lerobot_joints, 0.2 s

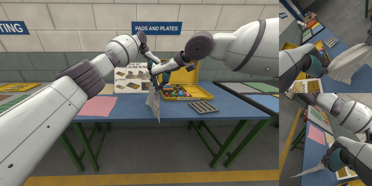R joints 150 53 -101 114 96 -49 -2, 718 -100 1080, 24 -2 -97, 46 88 10, 0, tips 15 55 151, 32 60 154, 5 65 154. L joints 128 2 -65 36 100 -89 -54, 926 -97 1079, 1 5 -100, 0 100 5, 0, tips 18 -53 153, 33 -59 154, 7 -63 155. Torso joints 324. Base. Camera 258 0 1301, 88 0 -48, 0 -100 0
{"right_j1.pos": 149.6, "right_j2.pos": 53.1, "right_j3.pos": -101.1, "right_j4.pos": 114.3, "right_j5.pos": 96.0, "right_j6.pos": -49.5, "right_j7.pos": -1.8, "right_grip.pos": 0, "right_thumb_x.pos": 15.4, "right_thumb_y.pos": 55.4, "right_thumb_z.pos": 150.9, "right_index_x.pos": 31.5, "right_index_y.pos": 60.1, "right_index_z.pos": 154.1, "right_middle_x.pos": 5.1, "right_middle_y.pos": 65.0, "right_middle_z.pos": 153.9, "left_j1.pos": 128.3, "left_j2.pos": 2.3, "left_j3.pos": -64.6, "left_j4.pos": 35.9, "left_j5.pos": 99.6, "left_j6.pos": -88.8, "left_j7.pos": -54.4, "left_grip.pos": 0, "left_thumb_x.pos": 18.4, "left_thumb_y.pos": -53.2, "left_thumb_z.pos": 152.5, "left_index_x.pos": 33.1, "left_index_y.pos": -58.9, "left_index_z.pos": 153.9, "left_middle_x.pos": 7.0, "left_middle_y.pos": -63.3, "left_middle_z.pos": 155.3, "t1.pos": 324.4, "forward.pos": 0.0, "left.pos": 0.0, "turn_left.pos": 0.0}

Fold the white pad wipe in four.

{"right_j1.pos": 149.1, "right_j2.pos": 52.8, "right_j3.pos": -98.8, "right_j4.pos": 112.6, "right_j5.pos": 101.1, "right_j6.pos": -51.4, "right_j7.pos": -11.8, "right_grip.pos": 0, "right_thumb_x.pos": 23.4, "right_thumb_y.pos": 67.4, "right_thumb_z.pos": 146.9, "right_index_x.pos": 28.5, "right_index_y.pos": 48.1, "right_index_z.pos": 149.1, "right_middle_x.pos": 6.1, "right_middle_y.pos": 60.0, "right_middle_z.pos": 151.9, "left_j1.pos": 129.8, "left_j2.pos": 1.3, "left_j3.pos": -64.3, "left_j4.pos": 34.0, "left_j5.pos": 99.4, "left_j6.pos": -90.0, "left_j7.pos": -54.8, "left_grip.pos": 0, "left_thumb_x.pos": 24.6, "left_thumb_y.pos": -79.5, "left_thumb_z.pos": 141.7, "left_index_x.pos": 28.1, "left_index_y.pos": -42.9, "left_index_z.pos": 146.7, "left_middle_x.pos": 7.1, "left_middle_y.pos": -52.2, "left_middle_z.pos": 149.8, "t1.pos": 324.3, "forward.pos": 0.1, "left.pos": 0.0, "turn_left.pos": 0.0}
